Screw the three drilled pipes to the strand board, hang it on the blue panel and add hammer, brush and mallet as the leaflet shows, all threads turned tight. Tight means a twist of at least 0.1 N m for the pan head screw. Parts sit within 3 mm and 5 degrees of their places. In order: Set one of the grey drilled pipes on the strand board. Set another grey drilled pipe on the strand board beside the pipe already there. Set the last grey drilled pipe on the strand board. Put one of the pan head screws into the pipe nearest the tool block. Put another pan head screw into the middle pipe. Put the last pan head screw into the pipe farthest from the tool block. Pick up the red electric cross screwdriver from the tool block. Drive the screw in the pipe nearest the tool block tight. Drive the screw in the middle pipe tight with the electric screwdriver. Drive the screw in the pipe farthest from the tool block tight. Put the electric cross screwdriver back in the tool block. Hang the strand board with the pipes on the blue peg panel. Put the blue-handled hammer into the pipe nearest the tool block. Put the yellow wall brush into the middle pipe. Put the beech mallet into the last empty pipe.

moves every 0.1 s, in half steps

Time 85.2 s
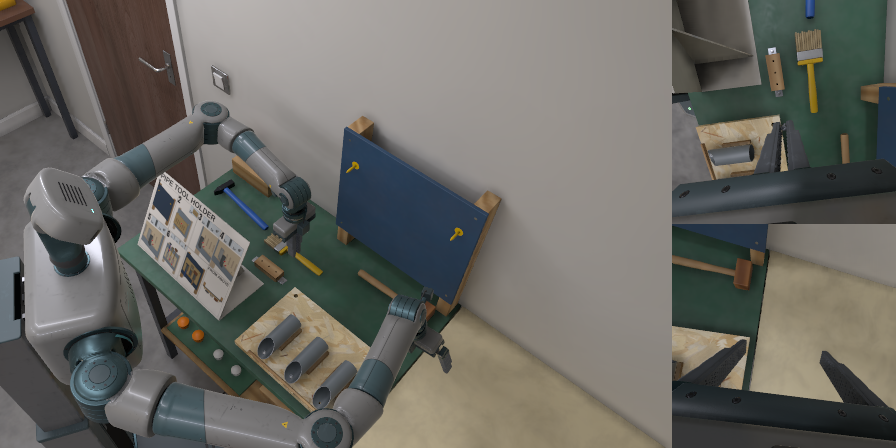C551 R575838421533594510575481436128e508772342 L488851507499600500565500576010e423776564

L575442391e604474419
L569454381e600478414
L562468374e597482407
L553482368
L548492365
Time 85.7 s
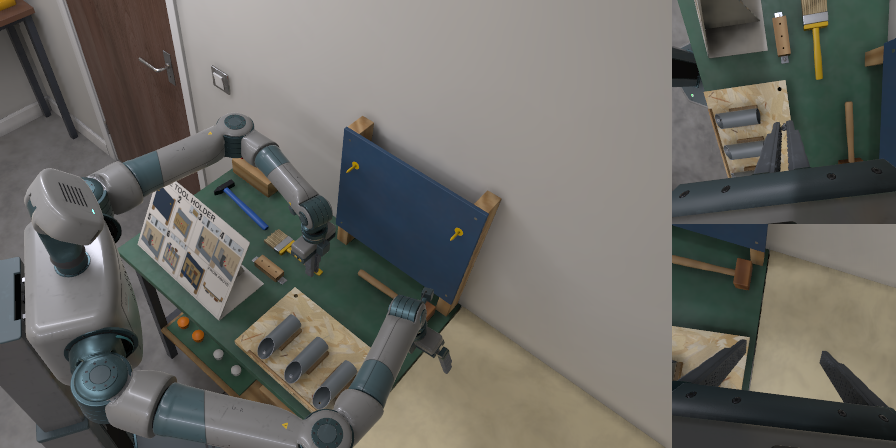C551 R576838421533594510575481436128e508772342 L501844483499600501565500576010e442771548

L542502364
L534514361
L527526361
L519536363
L510544365
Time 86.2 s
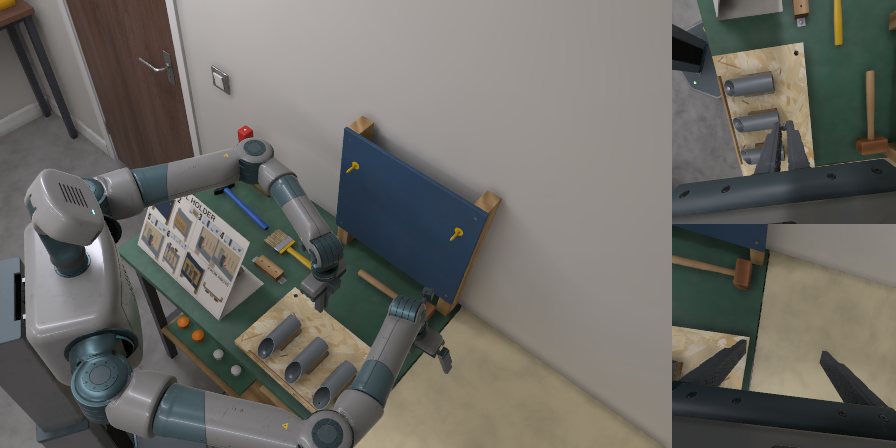C551 R576838421533594510575481436128e508772342 L508848456499600501565500576010e457774526

L505552367
L502556367
L501558369
L498560370499502497500
L497560371
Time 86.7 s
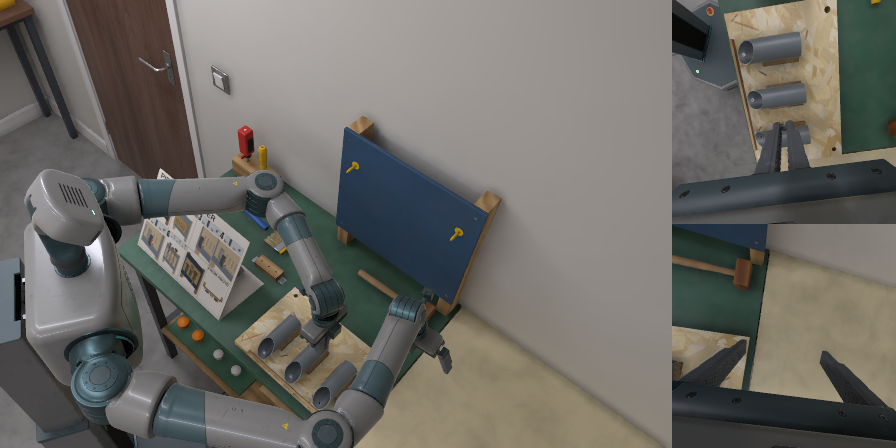C551 R576838421533594510575481436128e508772342 L509860430499600501565500576010e465781504

L497560371
L497562380
L498570397
L498572423
L498572454
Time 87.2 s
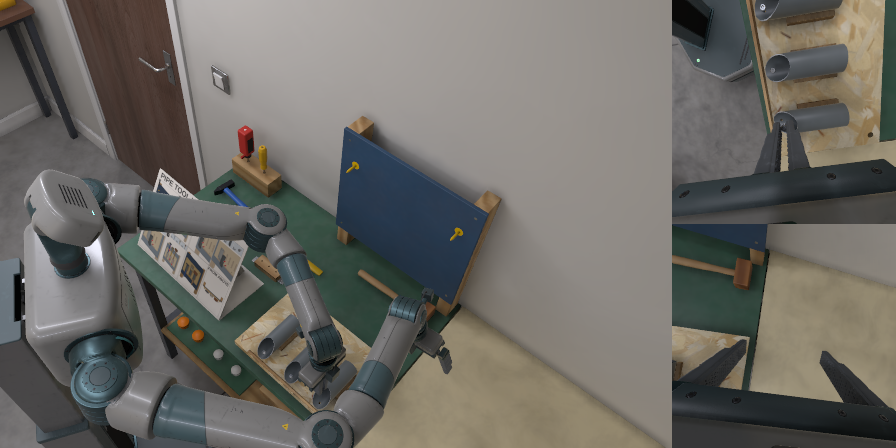C551 R576838421533594511575481436128e508772342 L509873409500600501566500576010e467790483

L498564480
L497556493
L497542501
hold
hold
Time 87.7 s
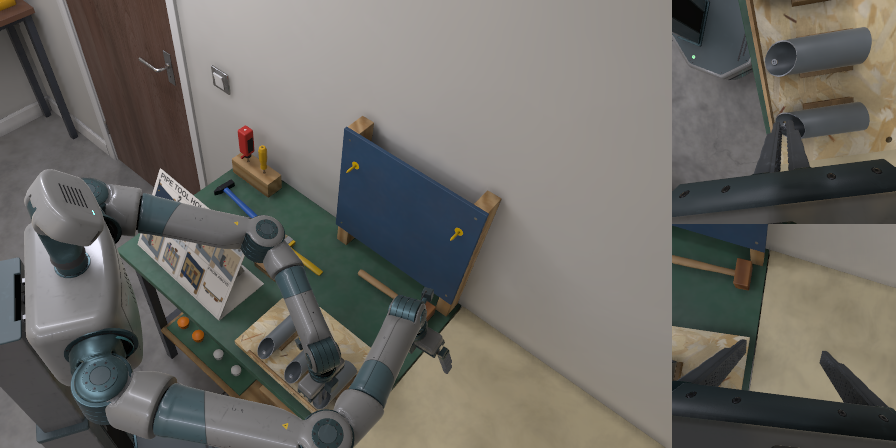C551 R576838421533594510575481436128e508772342 L509883407500600501566500575010e466797479

hold
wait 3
L496498502
L495498504
hold
hold
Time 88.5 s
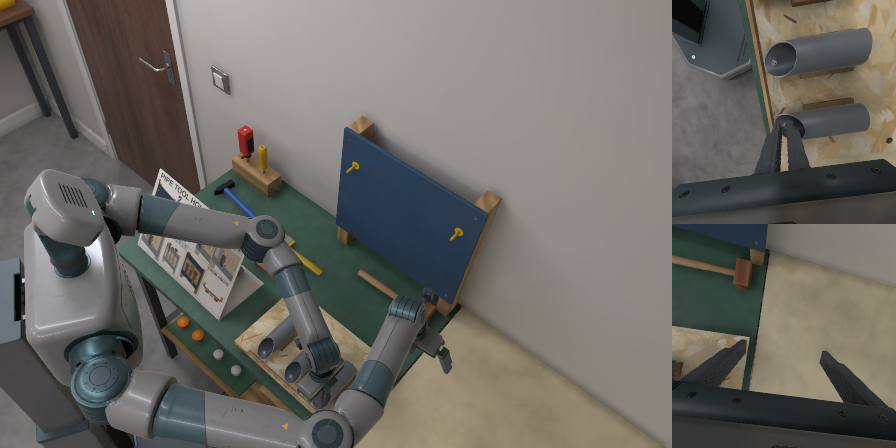C551 R576838421533594511575481436128e508772342 L509883408500600501566499575010e466797479

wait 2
L500500500499500502500
L501502498499498502500
L501506498
L498508499
L497508501
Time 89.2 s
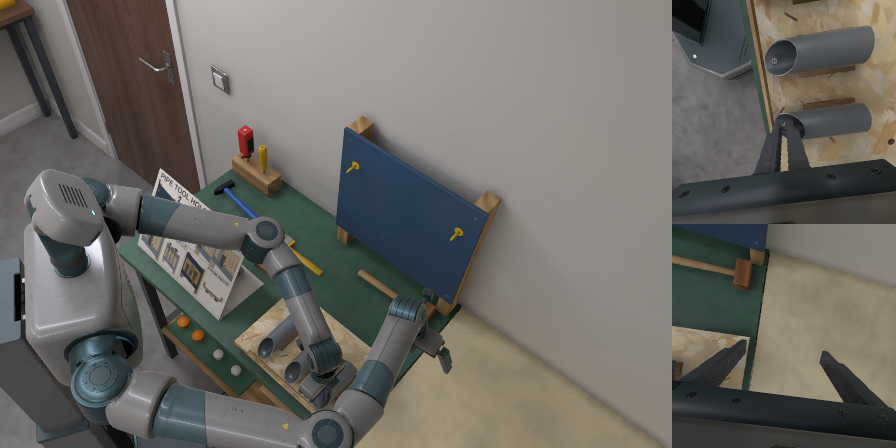C551 R576838421533594511575481436128e508772342 L509884407499600500565500576010e466798478

L496506502
L496504502
hold
hold
hold
hold
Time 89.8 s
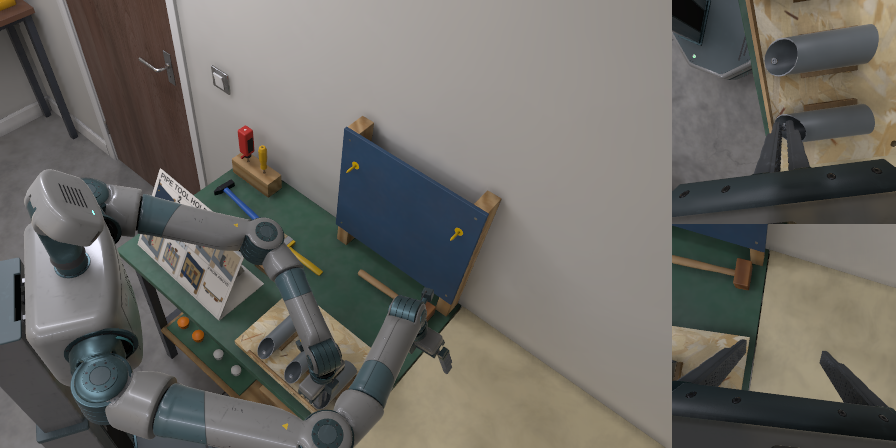C551 R576838421533594511575481436128e508772342 L509885407499600500565500576010e465798478

L497500501498500499500
L498502499499502497500
L498504499
L497506501
L497506501
L499508502
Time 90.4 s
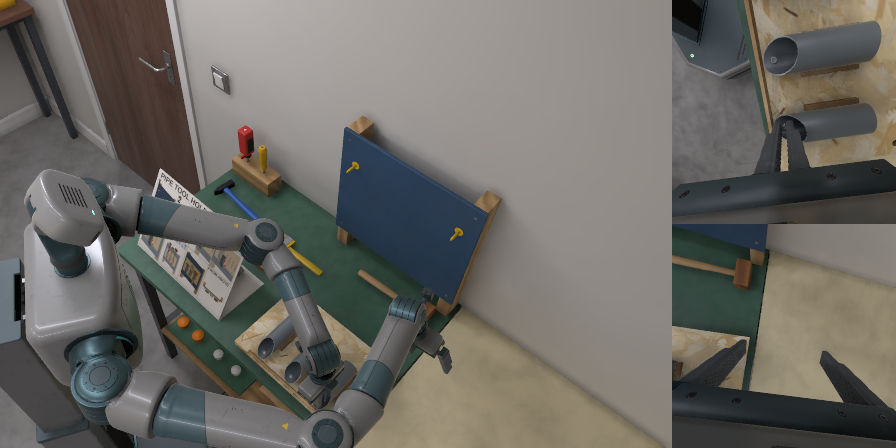C551 R576838421533594511575481436128e508772342 L509887407500600500566500575010e465799478

L499508502
L499510502
hold
L497498501
hold
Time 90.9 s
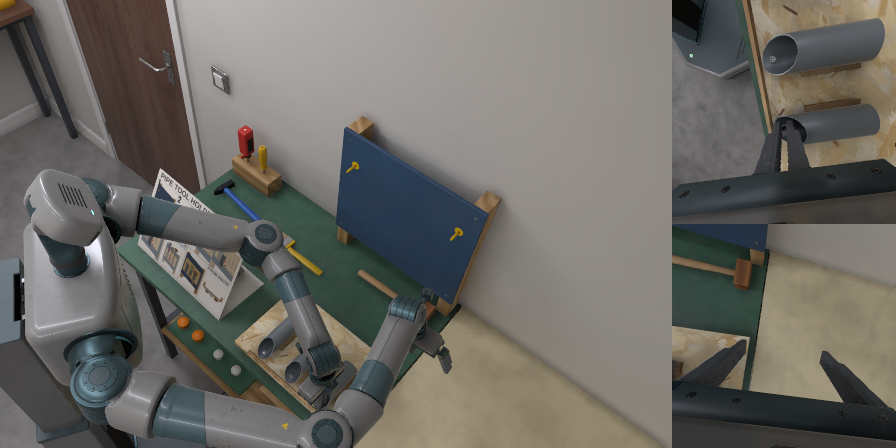C551 R575838421533594511575481436128e508772342 L509888407500600500566500575010e465800478

hold
hold
hold
hold
L497496501500500500510
L497496501500500500507
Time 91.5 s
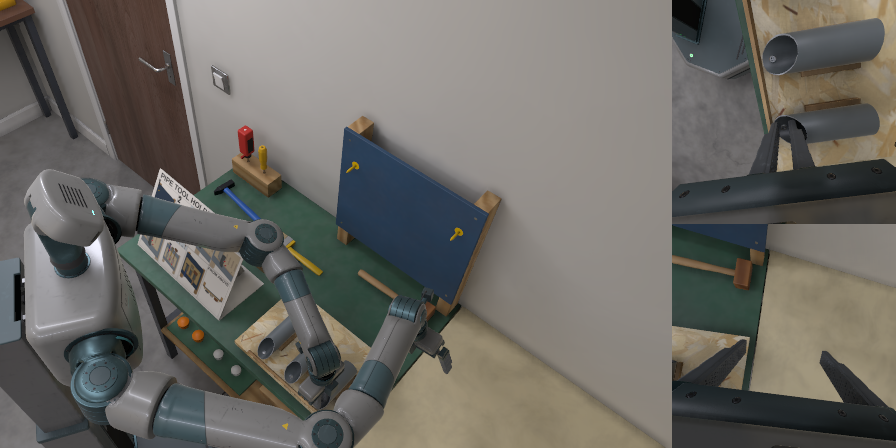C551 R576838421533594511575481436128e508772342 L509888407500600500566500575017e465800478

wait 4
L496496502
L496482502
L495460504
L491434515498502499500
L482416533498506499500
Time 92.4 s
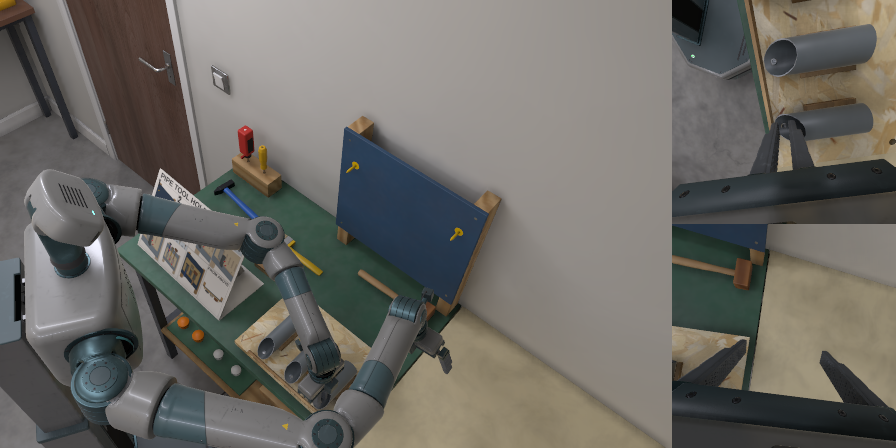C551 R576838421533594511575481436128e508772342 L509883408500600500566500575016e466797480

L465416563500512500500
L450428592500520500500
L438442612499524502500
L432450625499526502500
L430456628501528503500
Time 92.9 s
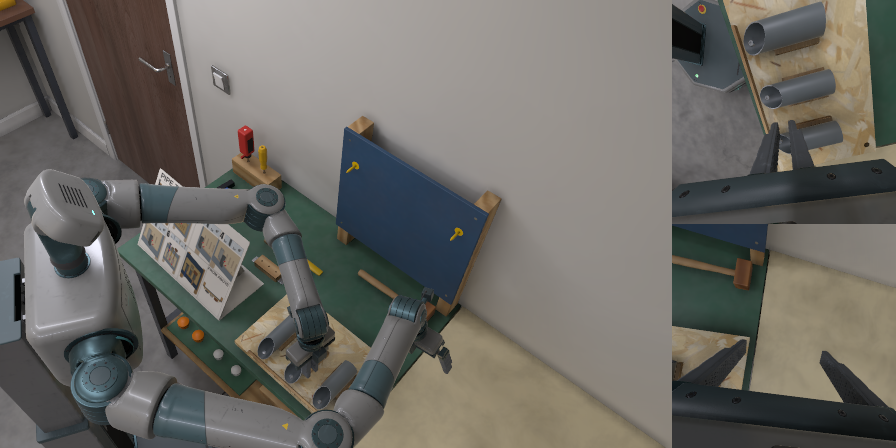C551 R576838421533594511575481436128e508772342 L500870424501600499574500567016e465788502

L431458631502528501500
L432462632502528501500
L436464634501528503500
L439468636501528503500
L443468638501528503500
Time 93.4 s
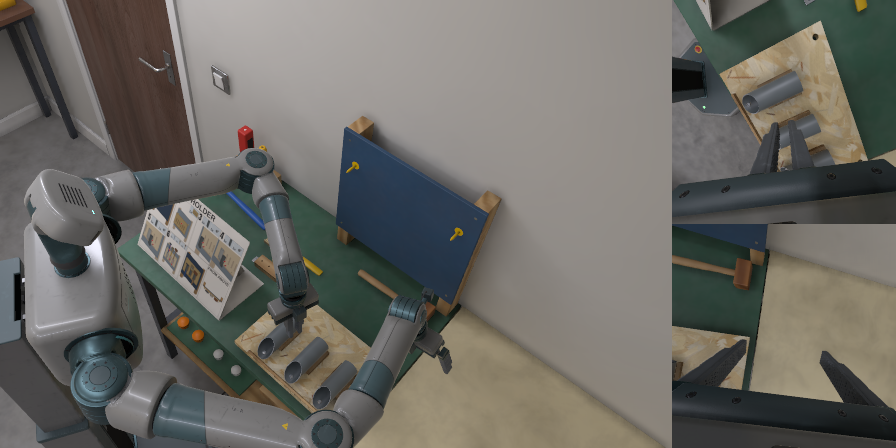C551 R576838421533594511575481436128e508772342 L488862450501600499586499552016e455782528

L446470641501528503500
L448472642501528503500
L449474643502528501500e406470614
L449474643502528501500e400468608
L450474641502528501500e395470602
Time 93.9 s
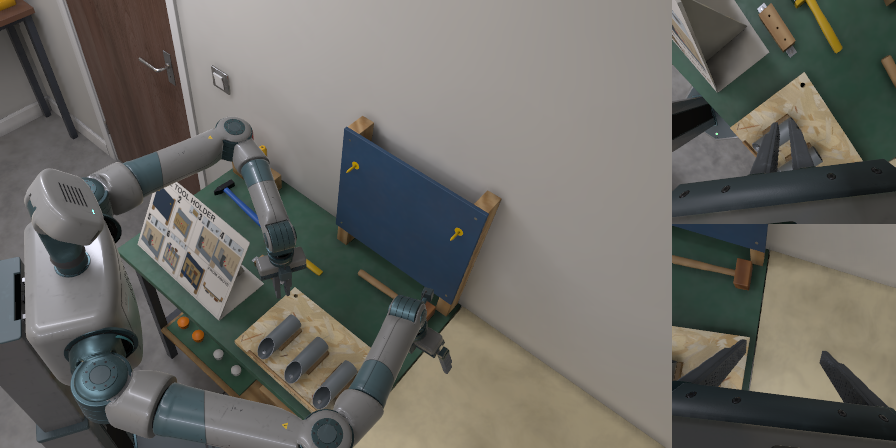C551 R576838421533594511575481436128e508772342 L479857478501600499594500534016e438776552

L450474641502528501500e390472594
L450474641502528501500e384474588
L452476642502528501500e383476578
L453476640501526503500e380480572
L453476640501526503500e381478563
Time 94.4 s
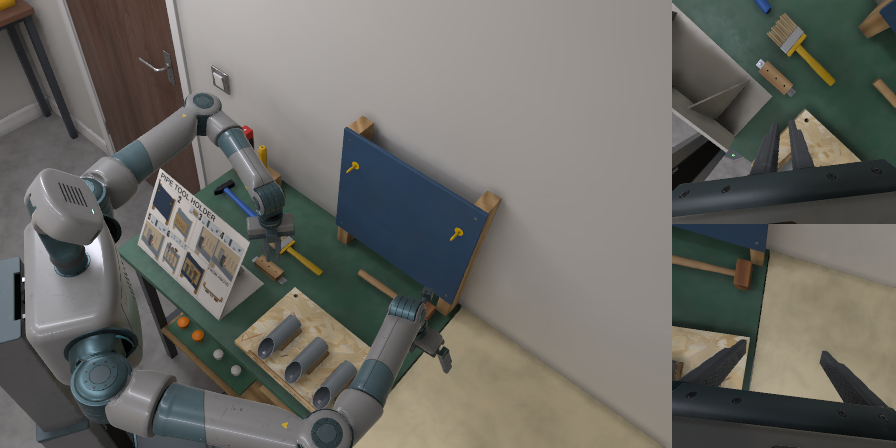C551 R575838421533594510575481436128e508772342 L470852506501600499599500516016e414771570

L455478641502526501500
L457478642500528500500
L457478642500528500500
L459478642500528500500
L459480642502528501500
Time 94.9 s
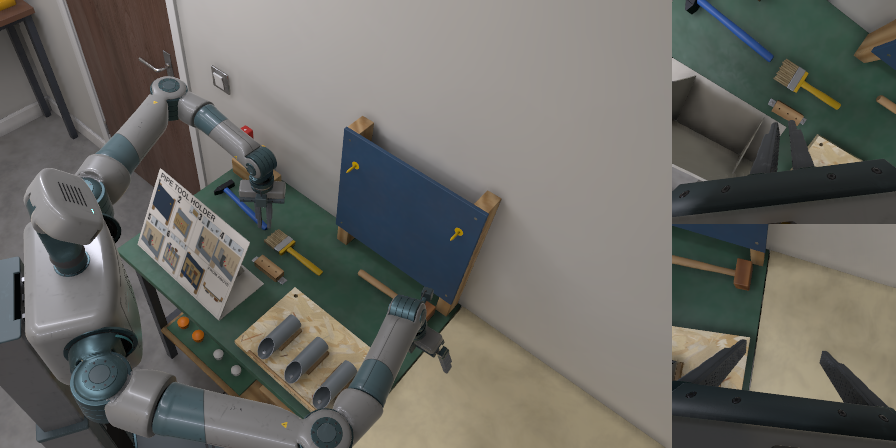C551 R575838421533594510575481436128e508772342 L461848534500600499600500497016e390768580

L461480643502528501500
Re502502508 L461482643502528501500e416490514
L463480644503528499500
L463480644503528499500
L461482643503528499500
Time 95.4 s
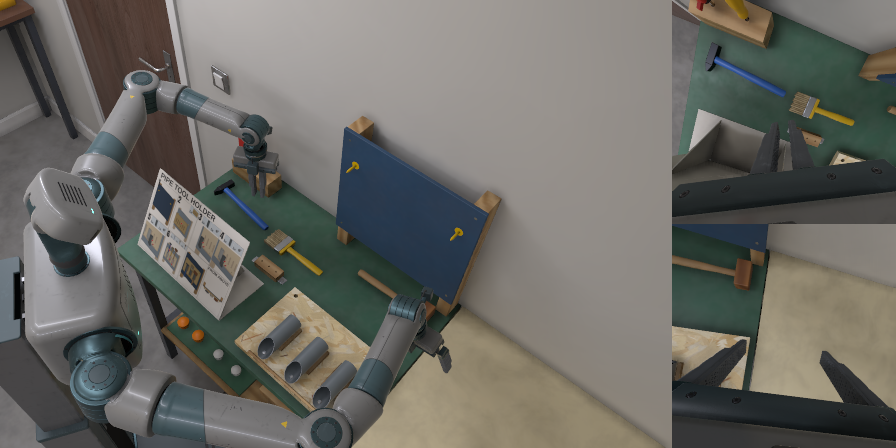C551 R575838421533594510575481436128e508772342 L454845562500600499598500478016e372767583

L461482643502528501500
L461482643502528501500
L464480642502528501500
L462480641503526499500
L464480642503526499500e489494498
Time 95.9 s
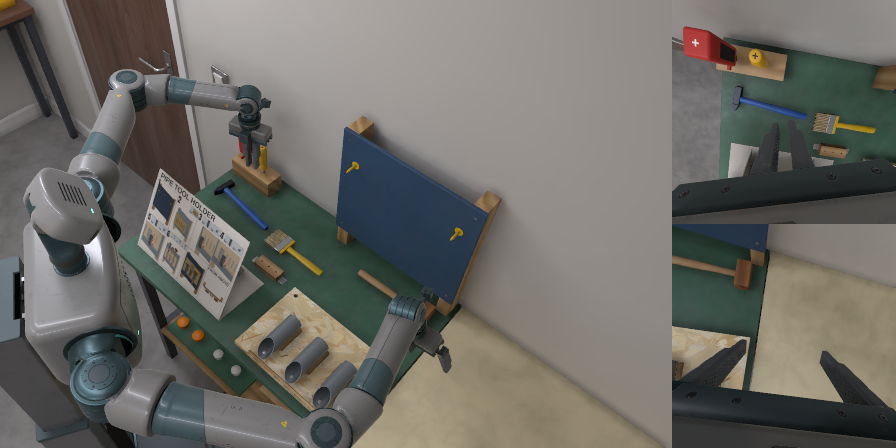C551 R575838421533594510575481436128e508772342 L447842591500600499592500460016e363767583

L462480641503528499500e498492499
L464480642503528499500e512492500
L463480639503528499500e523494500
L466482632502526501500
L468482619502524501500
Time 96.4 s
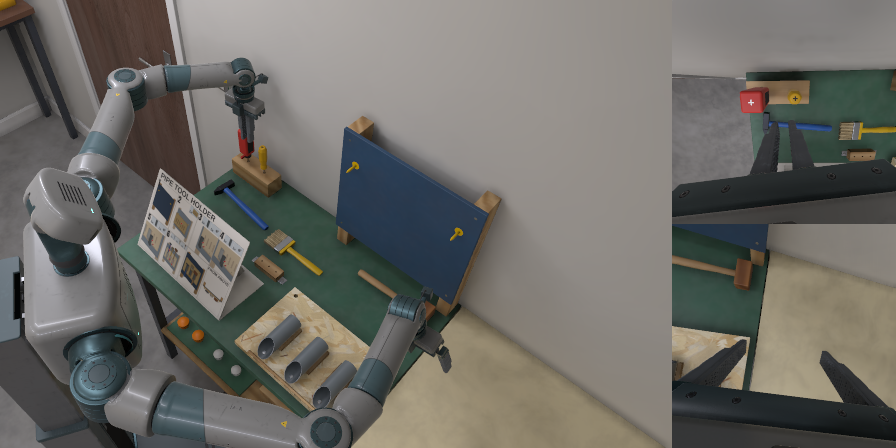C551 R575838421533594510575481436128e508772342 L440839619500600498583499444016e363766583

L475484597503518499500
L481488573503514499500
L487492544
L494494522
hold
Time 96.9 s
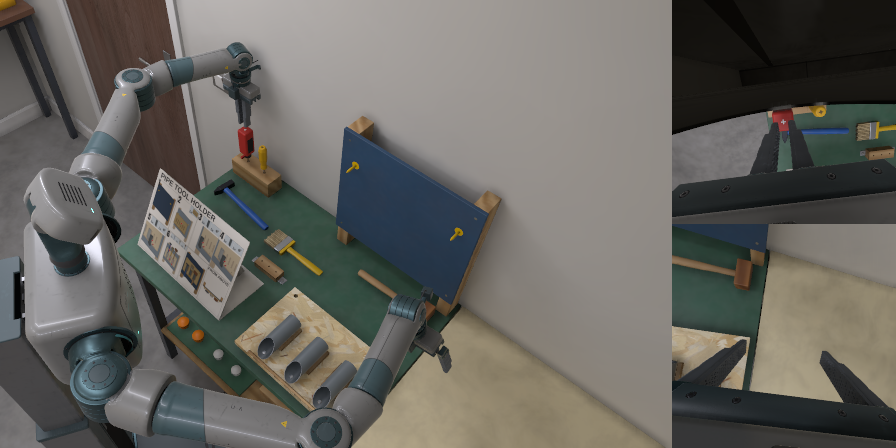C551 R575838421533594510575481436128e508772342 L437837634500600499577499436016e368766583

L500496500502502501500
L499496497
hold
hold
L498496496503500499540
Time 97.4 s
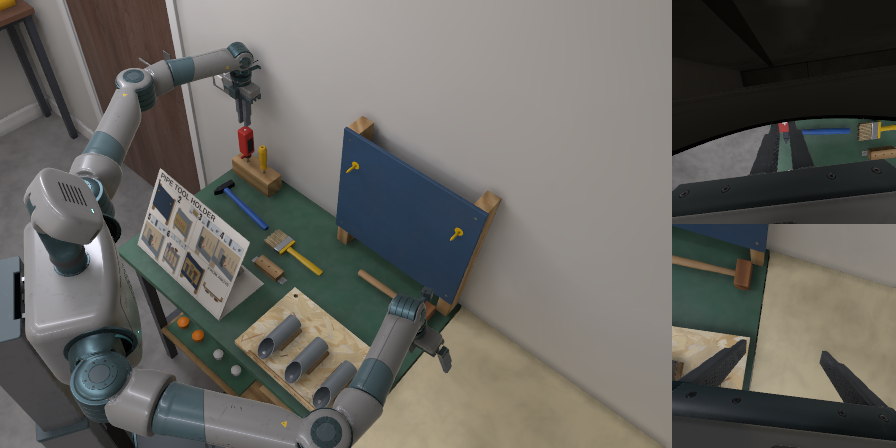C551 R575838421533594510575481436128e508772342 L437837634499600499577500436016e368766583

L498496496501500498540
L498496496500500500540
L499496497500500500521
L499498497
hold
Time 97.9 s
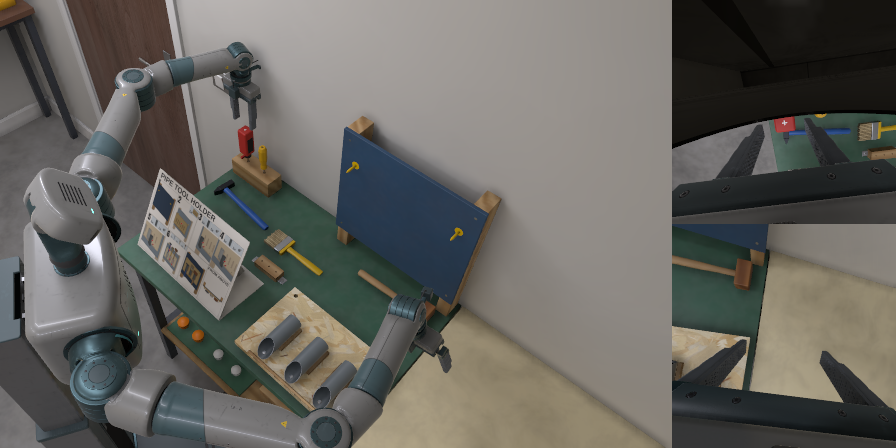C551 R575838421533594510575481436128e508772342 L437837634500600500577500436070e368766583

L498504496
L496520495
L497540493503500499500
L497564493
L497580493
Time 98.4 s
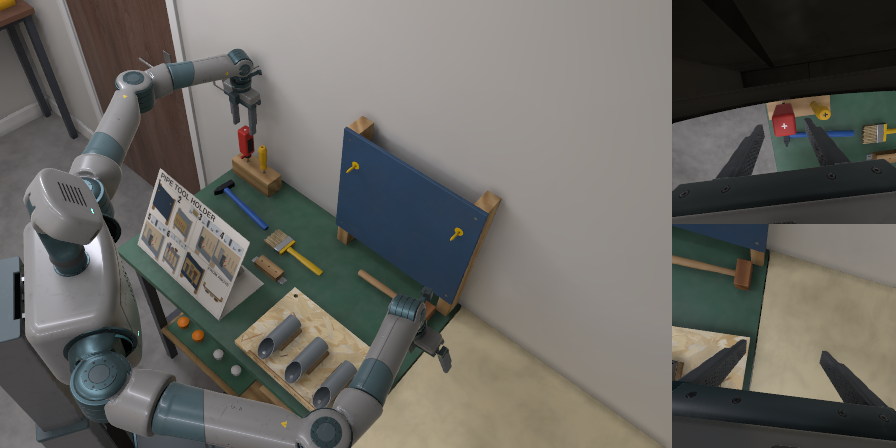C551 R575838421533594510575481436128e508772342 L437844634500600500577501436070e368767583

L498592496
L498596496
L499598497
L498592496
L499582497
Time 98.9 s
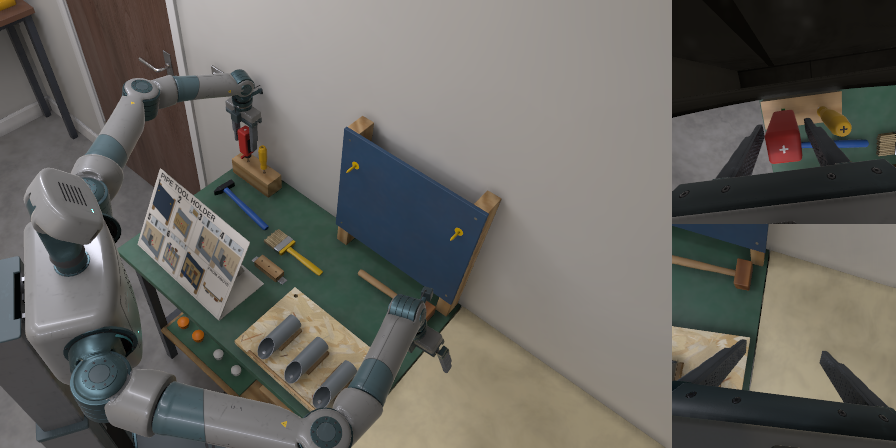C551 R575838421533594510575481436128e508772342 L437863634499600500577501436070e370774583

L499568497
L499554497
L498540496
Le514508497
hold
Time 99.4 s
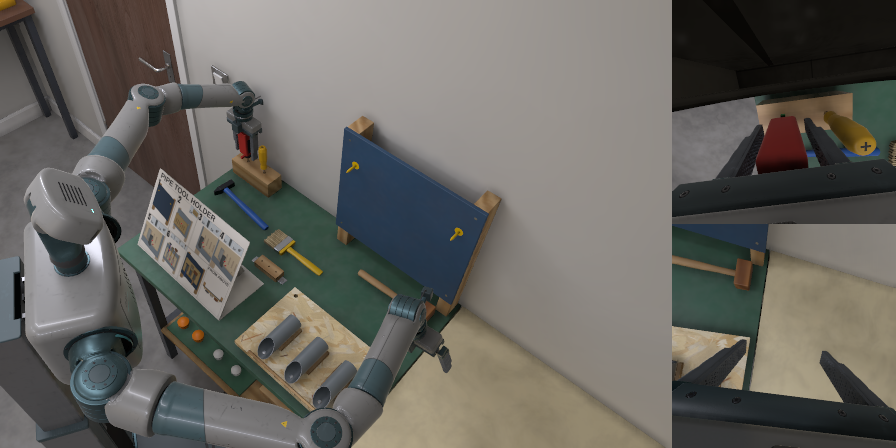C551 R575838421533594510575481436128e508772342 L436873634500600501577501436070e372778582

L499500497
hold
hold
L498498496500500500460
L498496496500500500460
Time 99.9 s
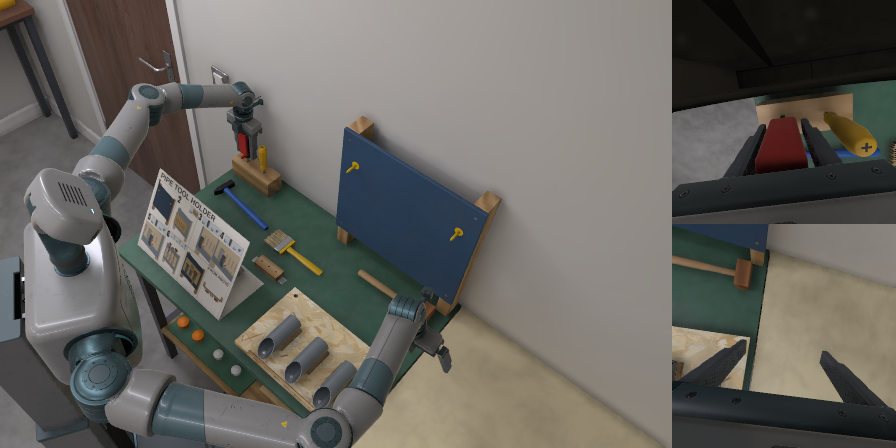C551 R575838421533594510575481436128e508772342 L437873633500600501577500436044e373778582

L498496496500500500460
L497496498500500500490
L497496498500500500490
L497496498500500500490
L498494496
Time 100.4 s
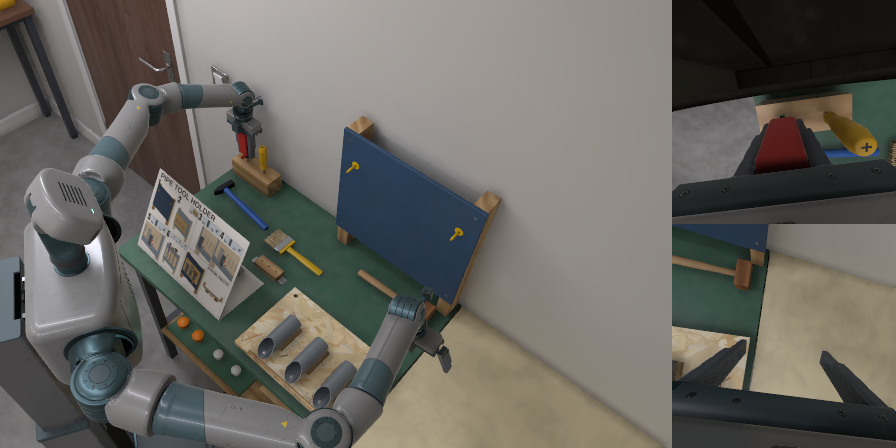C551 R575838421533594510575481436128e508772342 L437873634500600500577500436042e373778582

L498480496
L499460497
L499428497
L499402497
L499376494
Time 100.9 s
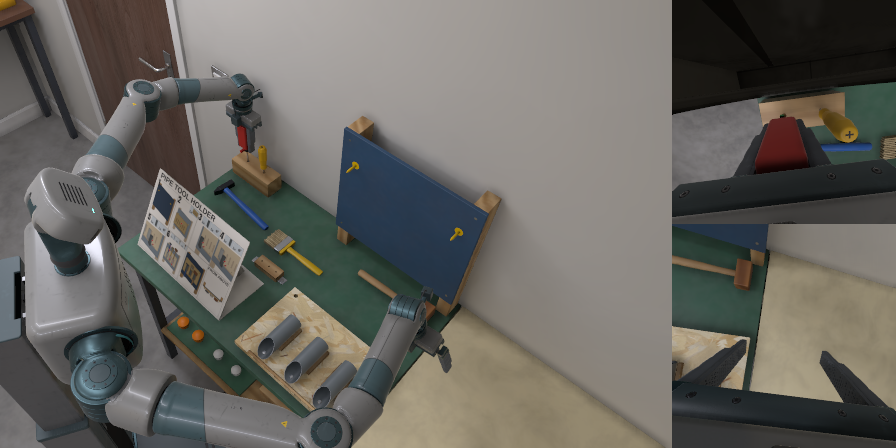C551 R575838421533594510575481436128e508772341 L437863634500600501577500436042e370775583

L498362492
L501360475500500500500
L505364454e477456500
L511376425e469462500
L513386402e472464499
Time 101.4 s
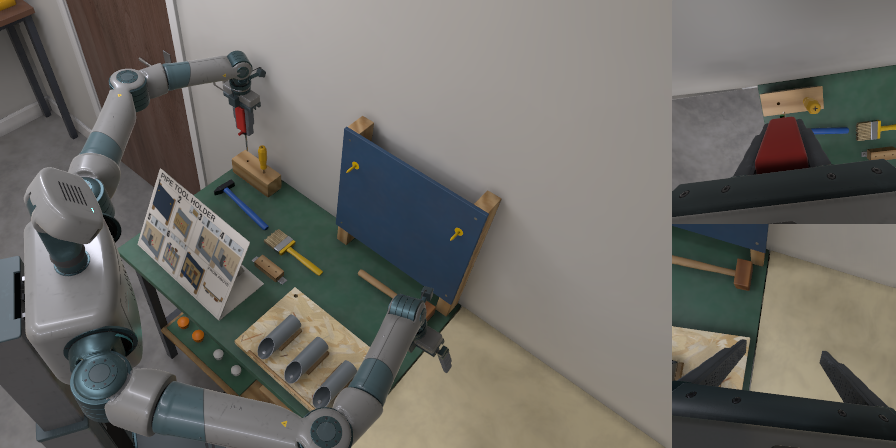C551 R575838421533594510575481436128e508772342 L438838627500600501577500436042e363767583

L516396390
L517400386
L518402384
L518402384
L516402383
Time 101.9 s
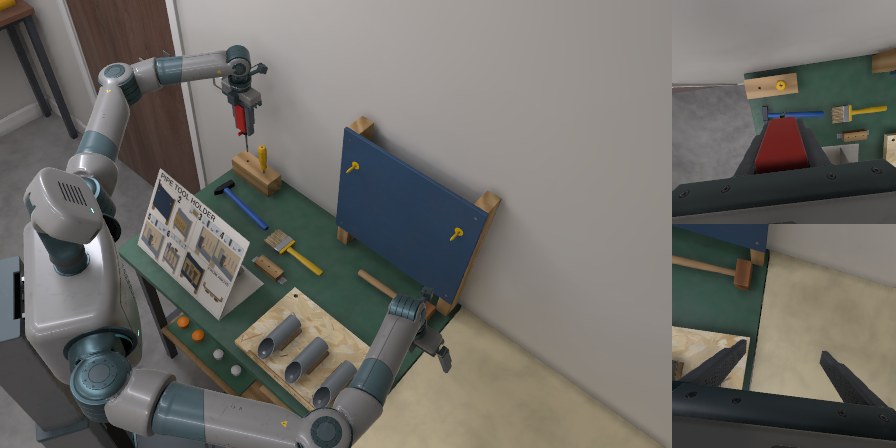C551 R575838421533594510575481436128e508772342 L441819605500600501577501436042e358762583

L517402381
L517400381
L518402380
L517408377e540462496
L520414373
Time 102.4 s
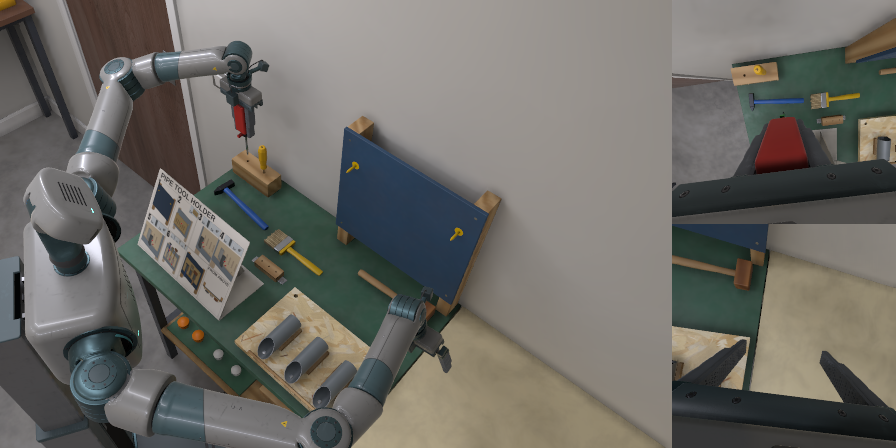C551 R575838421533594510575481436128e508772342 L445801583500600501577501436042e361757583

L519426366
L521436360
L521452356
L523466352e566462489
L523478349
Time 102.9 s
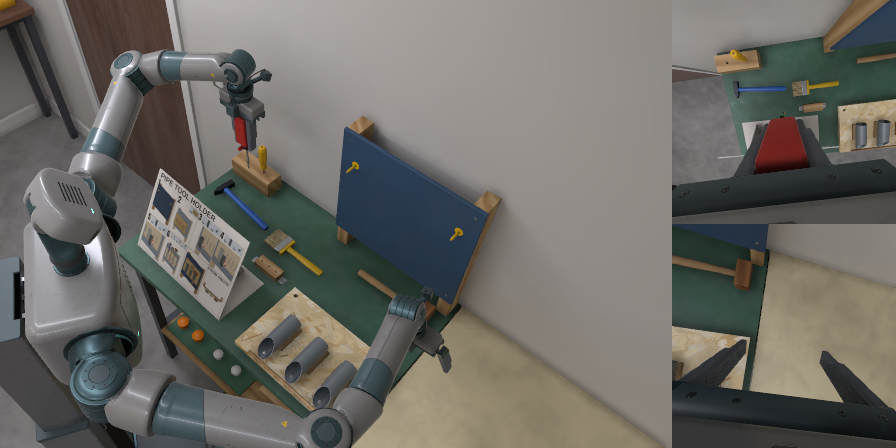C551 R575838421533594510575481436128e508772342 L449791557500600502577501436042e371750581

L524490348
L522496347
L522498347
L522504347e595466472
L522510347e601466466
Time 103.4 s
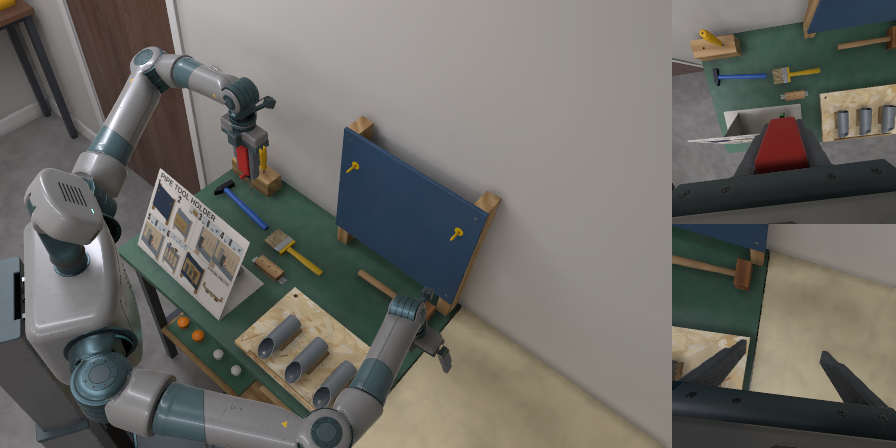C551 R575838421533594510575481436128e508772342 L454790528500600502577501436042e386744578

L523520349e603470463
L522530351e609478457
L520544357e611488454
L520558362e613500450
L518572368e614510446
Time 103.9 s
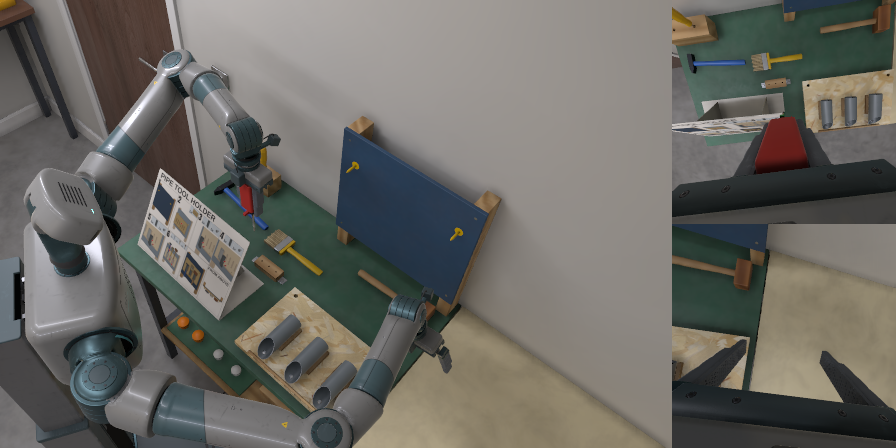C551 R575838421533594510575481436128e508772342 L458798501500600502577501436042e407739569

L518582372e613520443
L516588378e610528441
L515594380e608534435
L514596382
L513596384
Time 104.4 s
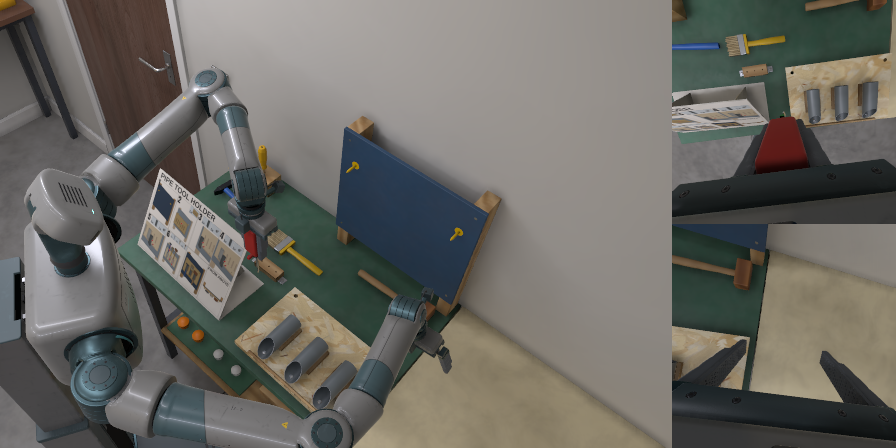C551 R576838421533594510575481436128e508772342 L462816478500600502577501436042e428743557

L515596385
L514596386
L515598385
L514598386e588568404
L513598388497500498500e578568405
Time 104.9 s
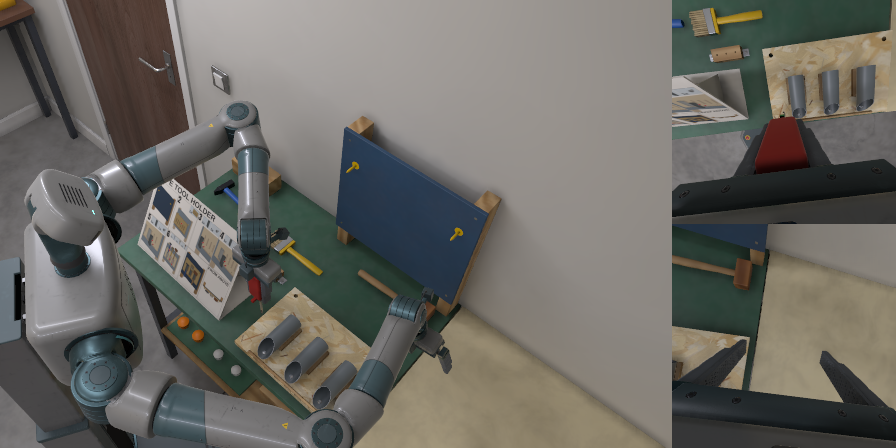C551 R576838421533594510575481436128e508772342 L466835456500600501577501436042e448754539

L511600394e567570410
L508598415e551576426
L504596441e535572447
L501584468
L498568485
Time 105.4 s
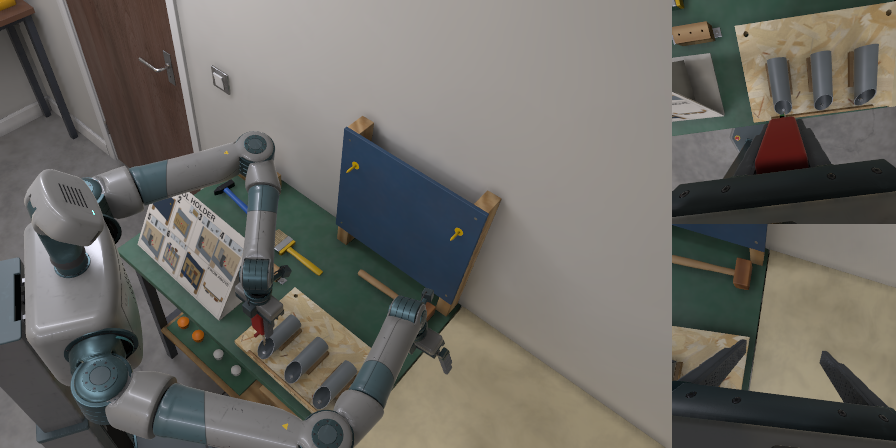C551 R576838421533594510575481436128e508772342 L468854443500600501577500436042e458767525

L496544495
hold
hold
L497500501
hold
hold
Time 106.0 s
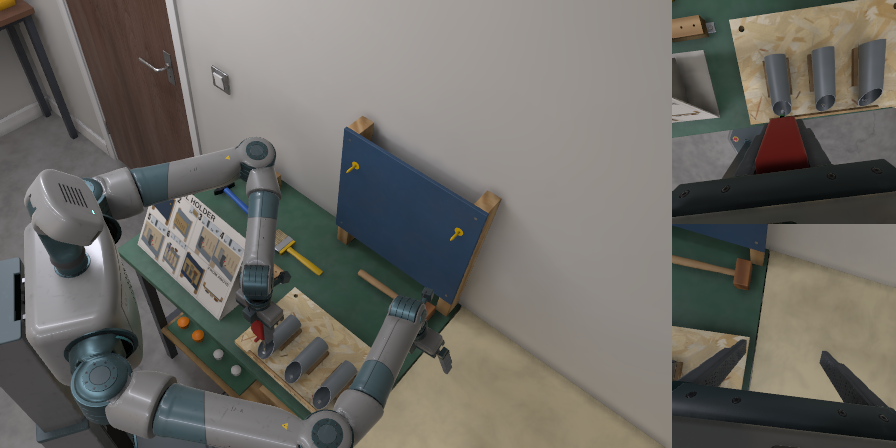C551 R576838421533594511575481436128e508772342 L468858442501600500577500436042e458771524

hold
L494504506
L493510507499500502500
L493512507
L494506506
hold
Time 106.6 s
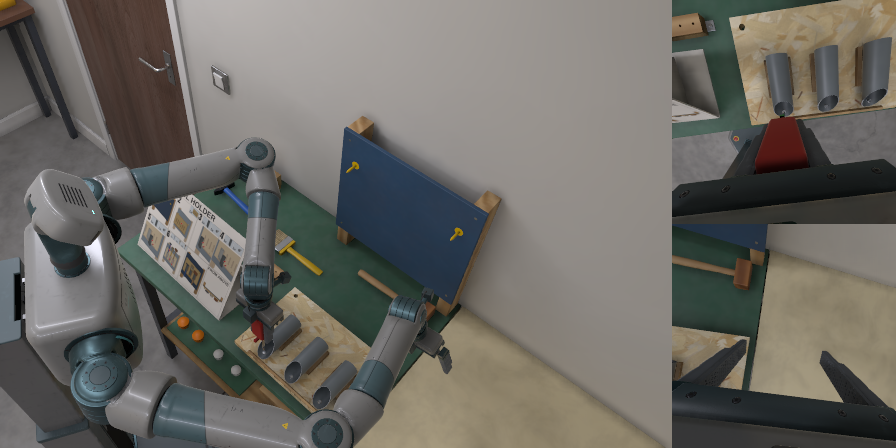C551 R576838421533594511575481436128e508772342 L467860443500600500577500436042e458773525

hold
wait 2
L497500501
L497504501
hold
L497502501
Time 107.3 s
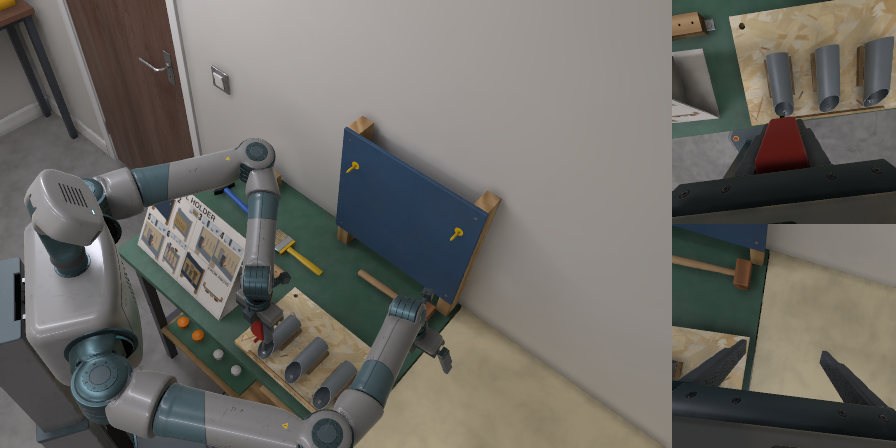C551 R576838421533594511575481436128e508772342 L467861443499600500577500436042e458773525

L497502501
L497502501
L497502501
L496502502
L498504503
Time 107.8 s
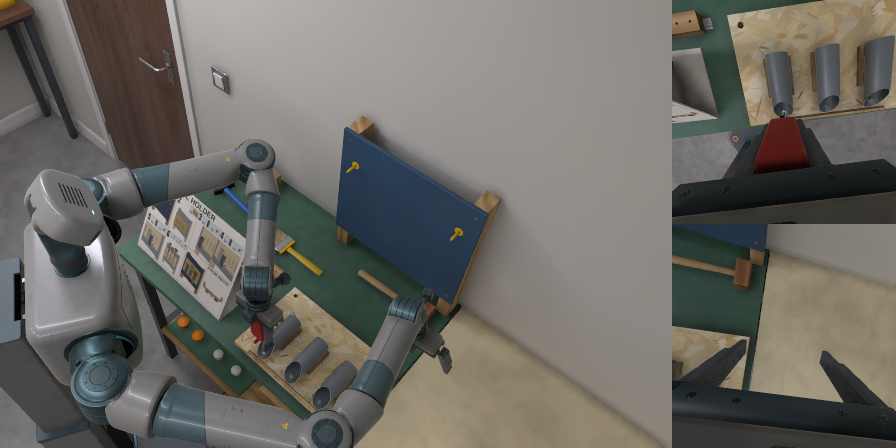C551 R576838421533594511575481436128e508772342 L467862443500600499577500436042e457774525

hold
L496504502
hold
L496506502
hold
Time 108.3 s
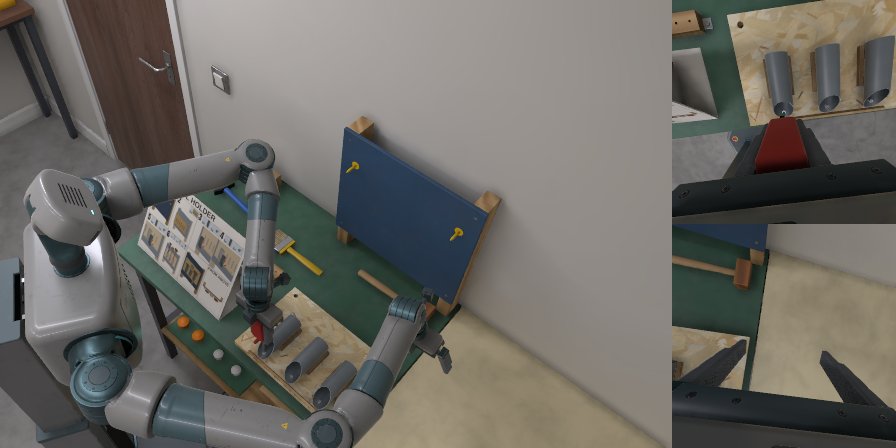C551 R575838421533594511575481436128e508772342 L467862443500600499577500436042e457774525

hold
hold
hold
hold
hold
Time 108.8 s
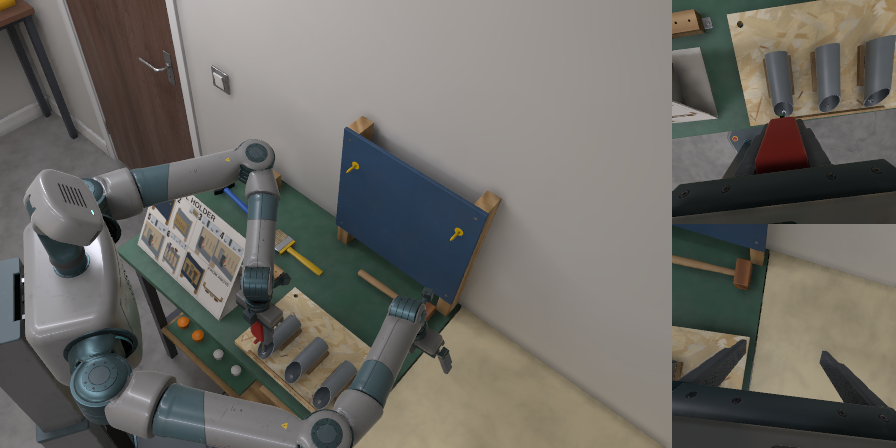C551 R576838421533594511575481436128e508772342 L467862443500600499577500436042e457775526

hold
hold
hold
L496506502
hold
